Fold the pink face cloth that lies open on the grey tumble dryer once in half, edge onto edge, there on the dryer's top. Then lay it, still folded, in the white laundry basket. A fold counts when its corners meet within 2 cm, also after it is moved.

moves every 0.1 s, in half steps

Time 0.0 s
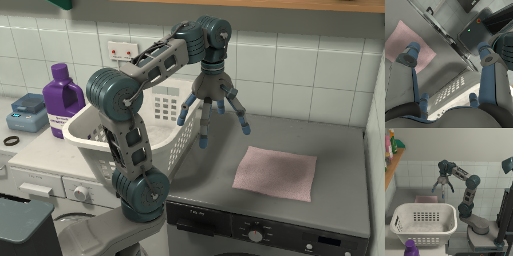C531 R509643488500600500405500530160t500407658i593500658m500593658r407500658e455598445

hold
R500494500
R500482500e500482500
R500464500e500464500
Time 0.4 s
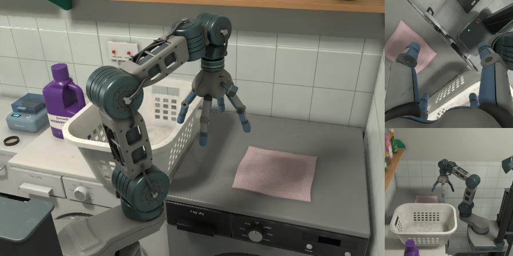C531 R509641488500600500405500530160t500407658i593500658m500593658r407500658e455596445

R500452500e500454500
R500448500e501456502
R500452500e501458502
R500460500e500460500
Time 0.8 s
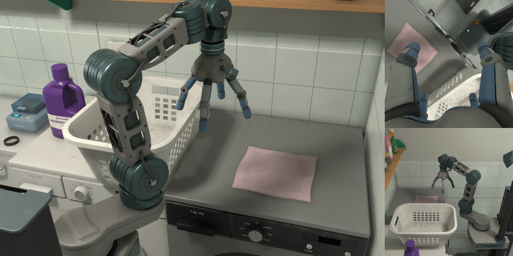C531 R509630488500600500405500530160t500407658i593500658m500593658r407500658e455587445

R500474500e498460497
hold
hold
hold
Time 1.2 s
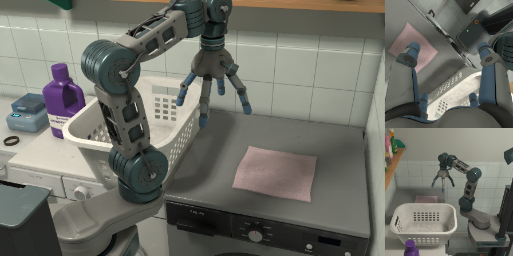C531 R509628488500600500405500530160t500407658i593500658m500593658r407500658e455582445

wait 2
Ri501500500r499500500
Ri507500497r493500497
Ri517500491r483500491
Ri519500489r481500489
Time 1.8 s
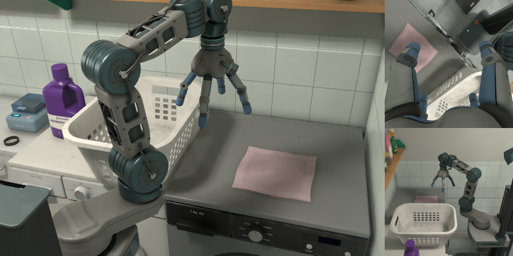C531 R509628488500600500405500530160t500407658i599500655m500593658r401500655e455582445

Ri522500485r478500485
Ri517500488r483500488
Ri512500491r488500491
hold
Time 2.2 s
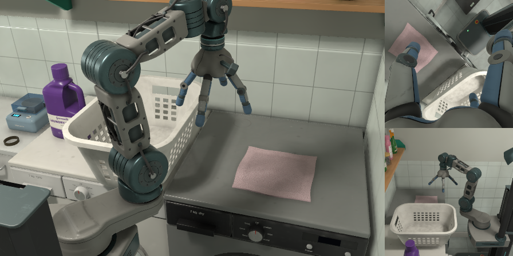C531 R509628488500600500405500530160t500407658i622500640m500593658r378500640e455582445

hold
R514514500500514500500t500508500m500492500
R527528500500530500500t500512500m500488500
R534538500500536500500t500511500m500489500
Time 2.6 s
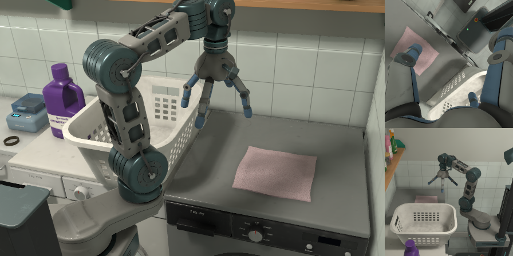C531 R512631488500600500408500540154t500414658i624500638m500587658r376500638e456582446

R534538500500536500500t500511499m500490499
R533540499500536500500t500511500m500489500
R534540500500536497500t500511500m500489500
R534542500502536499500t500512500m500489500
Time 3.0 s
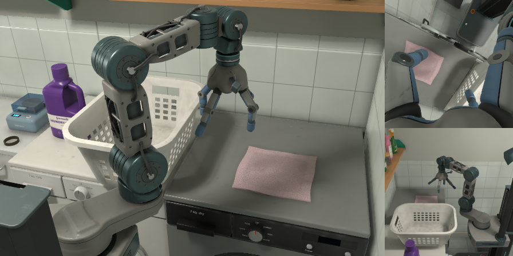C531 R519639489500600500422500563127t500428658i624500638m500574658r376500638e460581449

R533542499502536499500t500511500m500489500
R533542499502536499500t500511500m500489500
R532542500502536499500t500512500m500489500
R532544500502536499500t500512500m500489500
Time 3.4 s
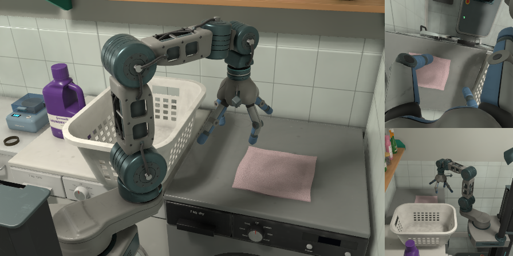C531 R526647488500600501440500580104t500440658i624500638m500563658r376500638e464581452

R533544499499536498500t500512500m500489500
R532544500499536498500t500512500m500488500
R531544503502536499500t500512500m500488500
R532546500503536498500t500513500m500487500
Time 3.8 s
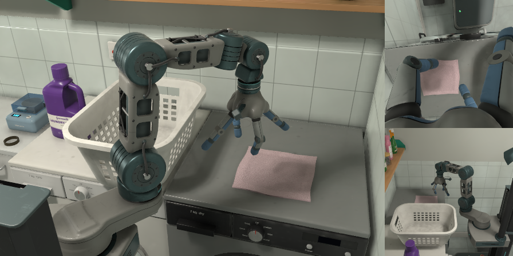C531 R533658488500600501467499594072t500457658i624500638m500548658r376500638e470582455

R532546500502536499500t500511500m500487500
R529546499502536499500t500506500m500488500
R530546498502536499500t500503499m500496499
R530548498503536498500t500507497i498500502m500490496r502500502
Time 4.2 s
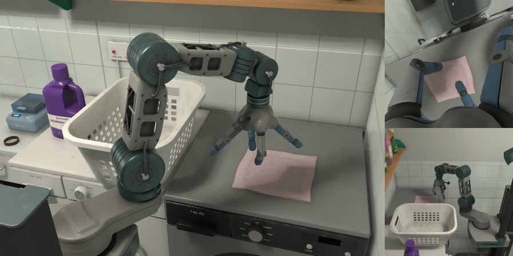C531 R539667488501600502490498599049t500467658i624500638m500535658r376500638e476583458

R529548499503536498500t500503499i499500500m500496499r501500500
R527548500502536499500t500505499i498500502m500490498r502500502
R530548501502534499500t500507498i495500504m500487496r505500504
R532550500502532499500t500496501i501500499m500503501r499500499
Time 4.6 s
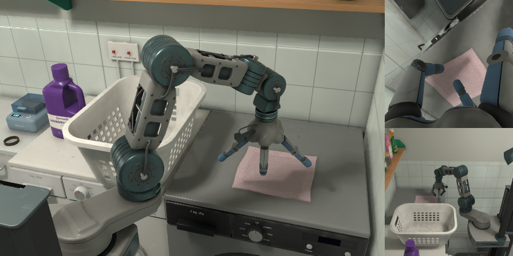C531 R547679488502600503520497598032t500474656i622500640m500525655r378500640e484586461

R529552499502526499500t500494502
R527548500498516501500
R524542500498506504500m500504502
R514526500
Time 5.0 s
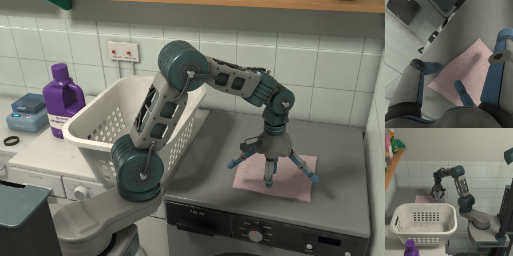C531 R553690488501600502533498594044t500468657i624500638m500532657r376500638e493591464

R504508499
hold
hold
R500522500
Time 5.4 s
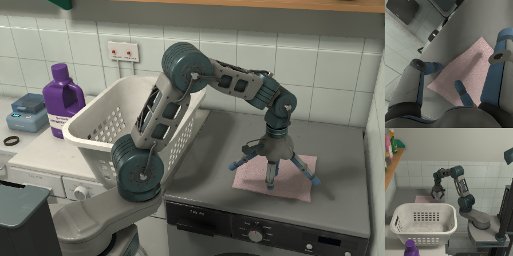C531 R553691488501600502533498594045t500468657i624500638m500532658r376500638e493591464

R500544500
R501548502
R498538501
R498530501
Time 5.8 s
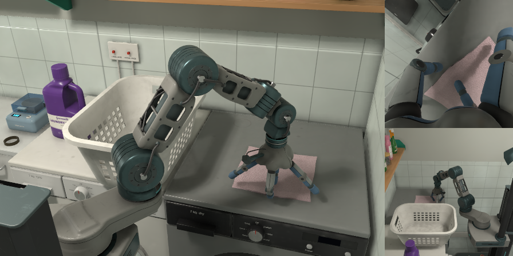C531 R553699489501600502533498595045t500468657i624500638m500532658r376500638e497594466

R498526497
R493516476
R484506453
R478504437498500501500
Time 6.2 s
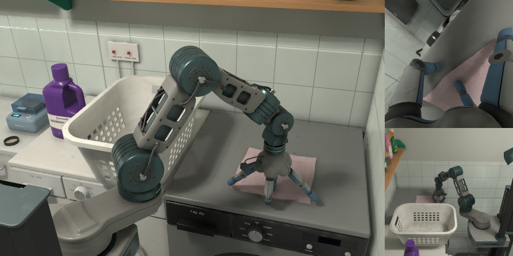C531 R552703484501600502532497595045t500468657i624500638m500533658r376500638e497593464

R477504433
R475504432
R476504431m500499500
R479504439
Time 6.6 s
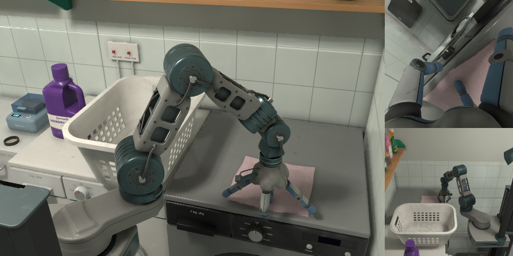C531 R547703470501600502532497595045t500468657i624500638m500533658r376500638e494590456

R482504449501500502500m500498500
R489506466510500498500
R499508481521500492500
R505508489528500490500
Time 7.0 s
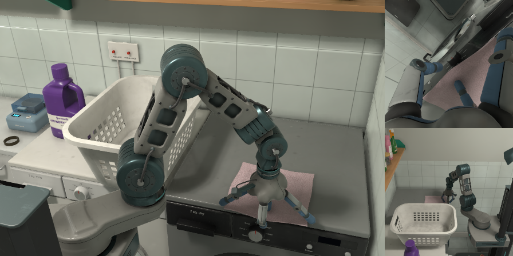C531 R545703463504599511532488594045t500468657i624500638m500532657r376500638e492588449

R505508494530500491500
R505508494530500491500
R507506495530500491500
R510502498532500490500
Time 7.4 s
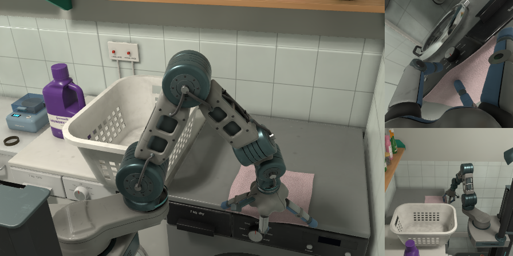C531 R546705463511594532530466589044t500468657i624500638m500531657r376500638e495588439

R514500500531500488500m500501500
R518500502531500488500
R519500503532500490500
R518498502532500490500
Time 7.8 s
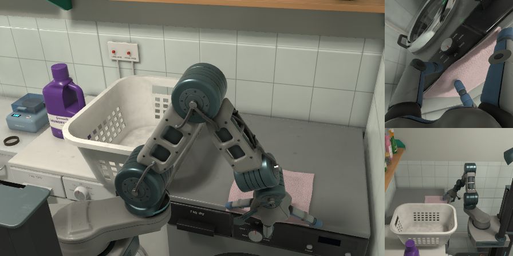C531 R550705464518583552527445579044t500468657i624500638m500532658r376500638e502592428

R517498500529500489500
R510498500518502495500
hold
R500500503502500499500
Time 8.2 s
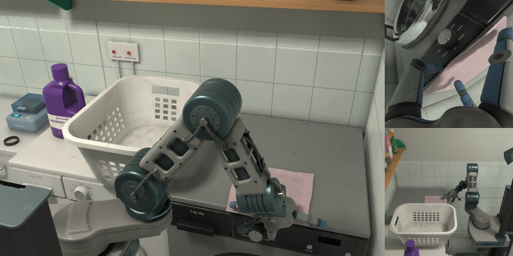C531 R553704464522575563525433570044t500468657i624500638m500532658r376500638e507595421

hold
hold
Rt500505500m500495500
hold
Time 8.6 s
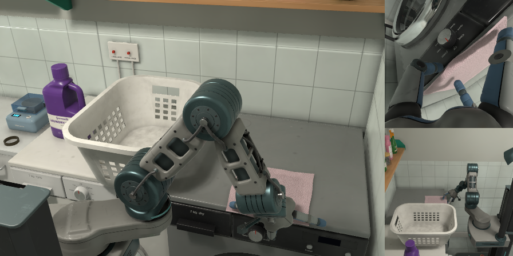C531 R553704464522574563524433570040t500470658i624500638m500530658r376500638e507596421

Rt500505500m500495500
Rt500505500m500495500
Rt500505500m500495500
Rt500505500m500495500
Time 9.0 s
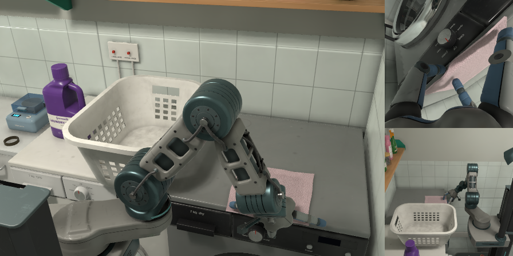C531 R553704464522574563524433570028t500477658i624500638m500524658r376500638e507596421

Rt500505500m500495500
Rt500505500m500495500
Rt500505500m500495500
Rt500505500m500495500
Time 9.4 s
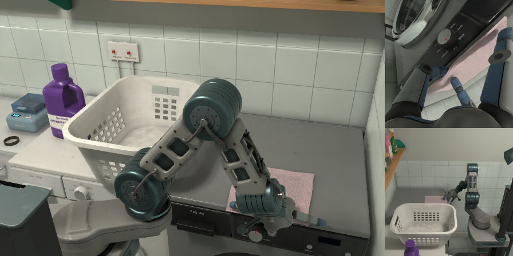C531 R553704464522574563524433570017t500483658i624500638m500518658r376500638e507596421

Rt500505500m500495500
Rt500505500m500495500
Rt500505500m500495500
Rt500505500m500495500
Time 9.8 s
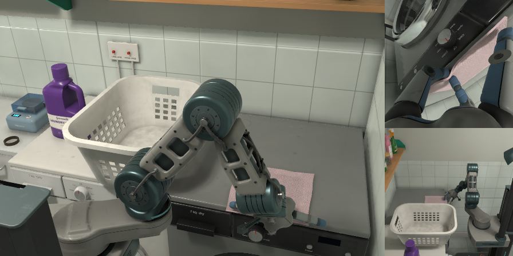C531 R553704464522574563524433570005t500489658i624500638m500513658r376500638e507596421

Rt500506500m500495500
Rt500506500m500494500
Rm500493499
Rt500501498m500492498
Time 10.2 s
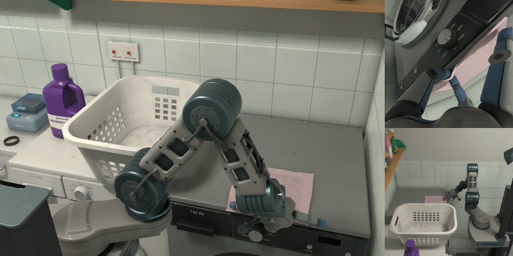C531 R553704464522574563524433570001t500491660i624500638m500512660r376500638e507595421

Rt500509495i499500501m500488493r501500501
Rt500511495i496500504m500487493r504500504
R500500500i495500504r505500504
hold
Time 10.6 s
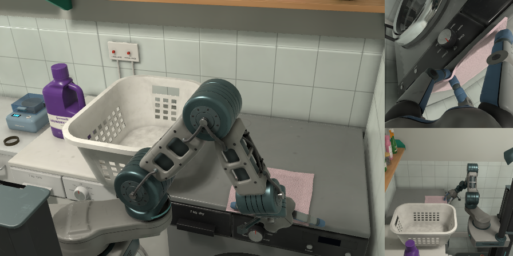C531 R553704464522574563524433570000t500491659i621500641m500511659r379500641e507596421

Ri497500502r503500502
Ri495500504r505500504
hold
R501498502498500501500
R506484508491500501500
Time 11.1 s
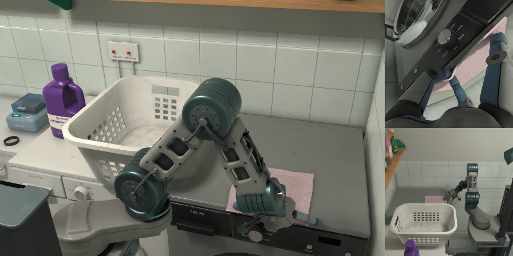C531 R553704464521575562525434571000t500492659i615500646m500511660r385500646e506595421

R510470515485500503500
R516464526479500505500
R521466537475500506500
R524472549470500506500t500511494i498500501m500485492r502500501
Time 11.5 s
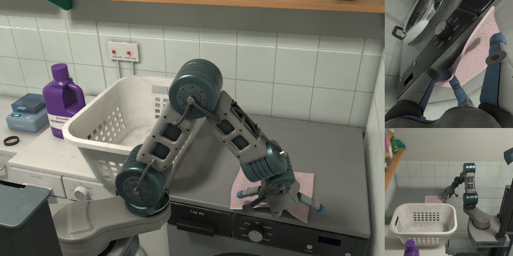C531 R556697470518585550526447581000t500492659i614500646m500511660r386500646e499590433

R526478558470500506500i497500502m500484492r503500502
R526484562470500506500t500512494i496500503m500483491r504500503
R526488562469500505500t500513493i496500503m500482490r504500503
R528492564472500505500t500514492i495500503m500481489r505500503
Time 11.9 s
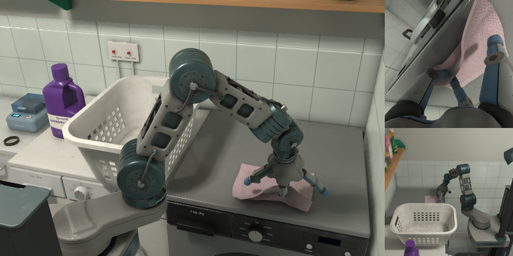C531 R562694483514594530528467590000t500492659i610500649m500511659r390500649e496590448

R526496565473500504500m500480488r503500502
R525498563473500504500t500515491i497500502m500478487r503500502
R521496566473500504500t500516491i496500502r504500502
R519490565t500516490i495500503m500476485r504500502
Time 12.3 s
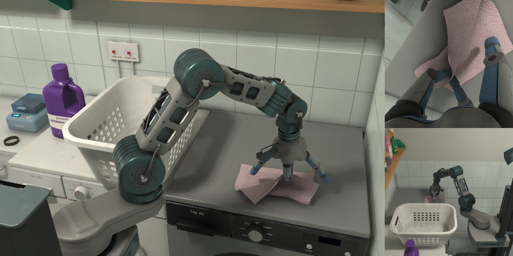C531 R567693496511599512529485595000t500493659i605500652m500510659r394500652e500595463

R514482558t500517490m500475485r504500502
R509464538499500498500t500518489i495500503m500474484r505500503
R504446524i495500502r505500503
R504444512r505500502
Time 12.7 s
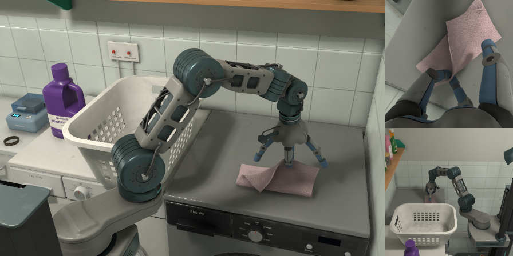C531 R568684504511599511529486595000t500493659i600500655m500510659r400500655e500596468

R503454505i497500501
R501474502r502500501
hold
R500498500
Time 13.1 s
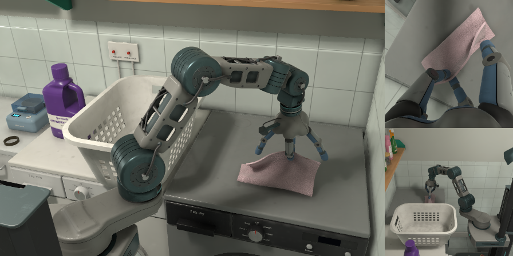C531 R569679504511599511529486595000t500493659i598500655m500510659r402500656e499595468

hold
hold
hold
hold
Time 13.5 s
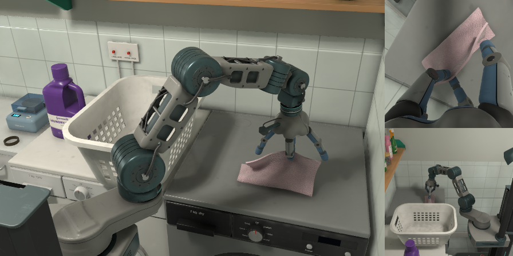C531 R569679504511599511529486595000t500493659i598500655m500510659r402500656e499595467

hold
hold
hold
hold
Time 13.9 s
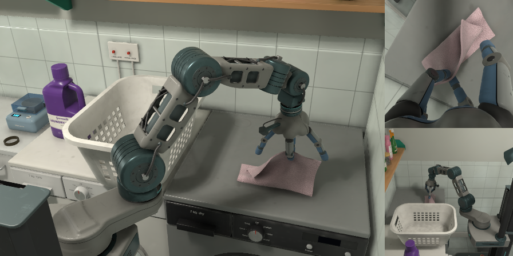C531 R569679504511599511529486595000t500493659i598500655m500510659r402500656e499595467

hold
hold
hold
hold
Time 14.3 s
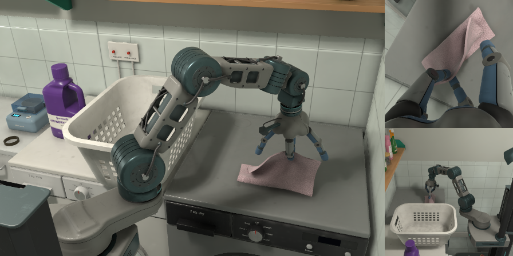C531 R569679504511599511529486595000t500493659i598500655m500510659r402500656e499595467

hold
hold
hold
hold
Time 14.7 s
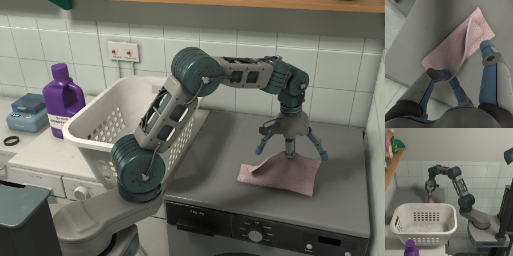C531 R569679504511599511529486595000t500493659i598500655m500510659r402500656e499595467

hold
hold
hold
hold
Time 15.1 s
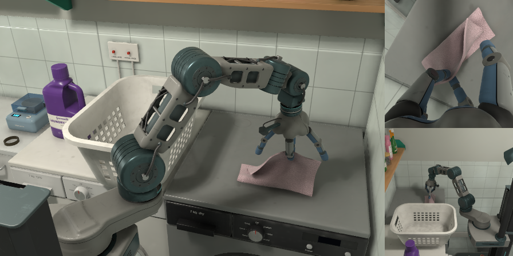C531 R569679504511599511529486595000t500493659i598500655m500510659r402500656e499595467

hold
R497510517496500501500
R494518533490500502500
R495526545487498502500
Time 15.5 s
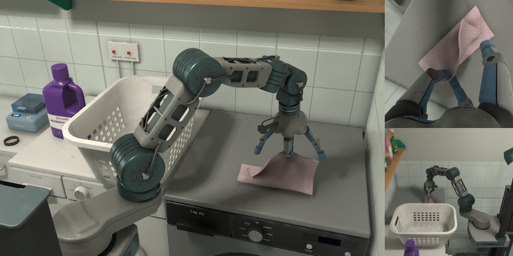C531 R568682509510599506529491595000t500493659i598500655m500510659r402500656e500597471

R497530541484498501500
R500536532483498500500
R502542528483498500500
R500542522486498500500
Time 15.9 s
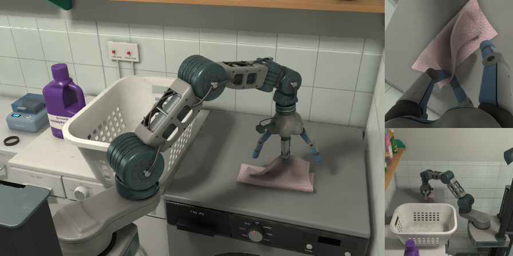C531 R568690515509599495527503596000t500493659i598500655m500510659r402500656e502605482

R499540513487500499500
R500536507488500501500
R499530506490498500500
R500520503
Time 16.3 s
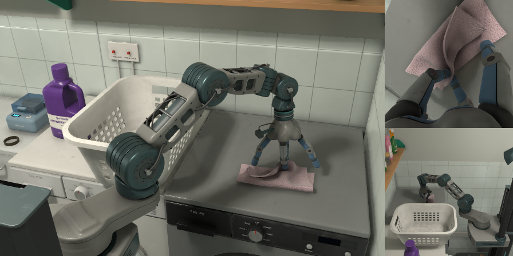C531 R568697516509599487526510596000t500493659i598500655m500510659r402500656e504613488

R498506501497500500500
R500500500
hold
hold
hold
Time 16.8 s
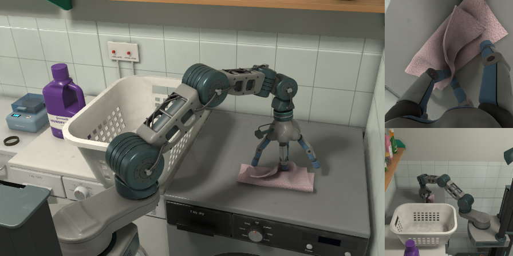C531 R568698516509599487527511596000t500493659i598500655m500510659r402500656e504614489

hold
R503500498503514500500
R508498497506528501500
R511500495507534503500
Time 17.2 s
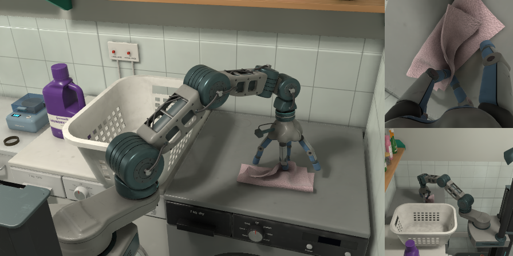C531 R569697516507599488539508592000t500493659i598500655m500510659r402500656e505615489

R511500495507534503500
R510500493507534503500
R508498494506532501500
R505500497503520500500
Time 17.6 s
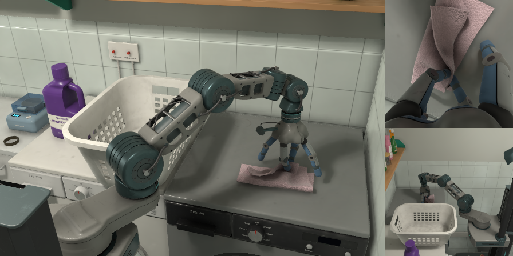C531 R571697515503600491560506580000t500493659i598500655m500510659r402500656e508617487

hold
hold
hold
hold
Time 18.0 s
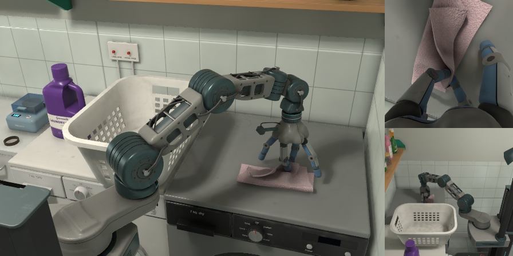C531 R571698515503600491560505580000t500493659i598500655m500510659r402500656e508617487

hold
R502500503t500514491i502500499m500478486r498500499
R503500505t500500496i511500494m500493493r488500493
R503500505t500485499i517500490m500511498r483500490
R503500505t500484500i521500487m500517499r477500484
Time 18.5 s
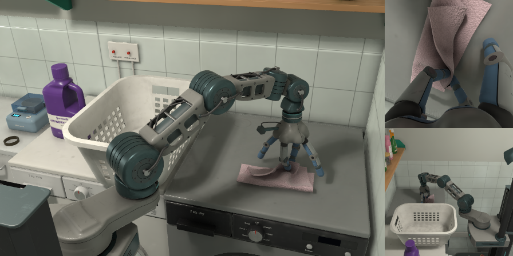C531 R572698516503600491560505580003t500489657i606500651m500511657r393500651e509618487

R503500505t500480500i518500487m500519500r484500488
R503500505t500490500i511500491m500511500r489500491
R503500505t500496500m500504500
R505496504502498499500
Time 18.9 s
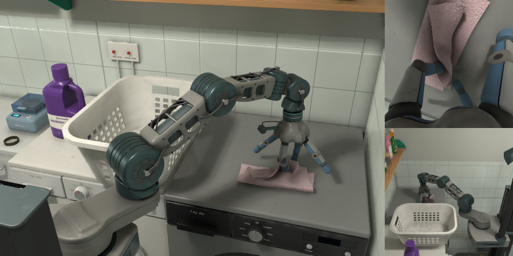C531 R572698517503600491560505580037t500472657i623500639m500528657r377500639e509620488

R503478498508494494500
R500460490518488490500
R492448489522482487500
R488452486522480487500
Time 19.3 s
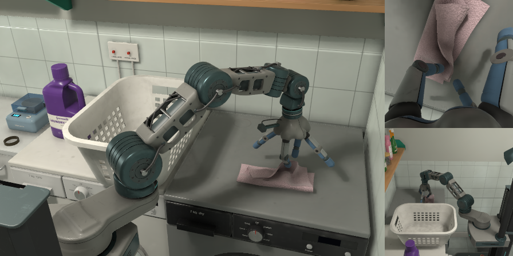C531 R573691516510600502553493584036t500472658i624500638m500527657r376500638e505608481

R481466487523478491500
R476480483522476497500
R470492477522476500500
R464498476523476501500
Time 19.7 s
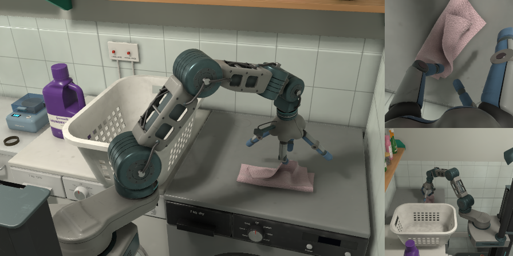C531 R568686513513597520538477590036t500472658i624500638m500527657r376500638e499597471

R463500475524474500500
R463500475523474498500
R463502475523474498500
R463502475523474501500
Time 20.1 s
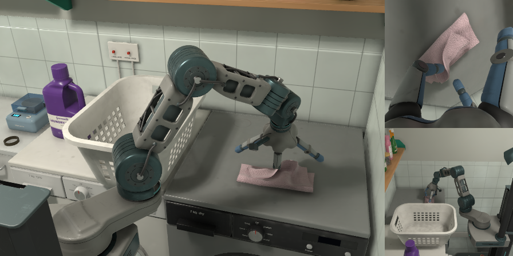C531 R560685509509593536522463590036t500472658i624500638m500527657r376500638e496592461

R464502474523476501500
R464502474522476500500
R463502472522474500500
R464502474523474498500
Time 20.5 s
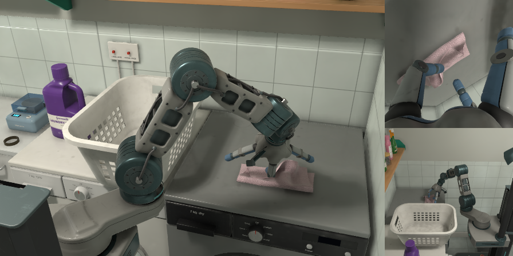C531 R551686503501585553503447585036t500472658i624500638m500527657r376500638e497591452

R467504474522476500500
R471502476520478501500
R482502485513486501500
R494502495
